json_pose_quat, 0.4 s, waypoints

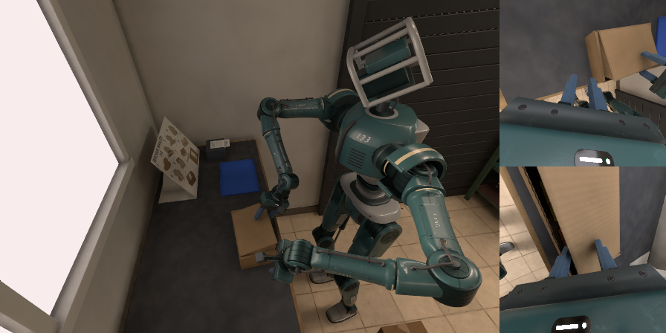R 460 11 108, 50 -2 -87, 87 -3 50, 45. L 487 261 178, 21 -43 -88, -46 -84 29, 22. Base. Camera 610 671 944, -13 -76 -64, -97 22 -6
{"right": {"position": [0.460, 0.011, 0.108], "rotation": [0.188, 0.696, 0.669, 0.178], "gripper": 0.045}, "left": {"position": [0.487, 0.261, 0.178], "rotation": [0.191, 0.945, -0.213, 0.156], "gripper": 0.022}, "base": [0.000, 0.000, 0.000]}

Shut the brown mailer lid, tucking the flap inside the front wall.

{"right": {"position": [0.456, 0.011, 0.114], "rotation": [0.007, 0.720, 0.693, 0.007], "gripper": 0.059}, "left": {"position": [0.488, 0.261, 0.177]}}
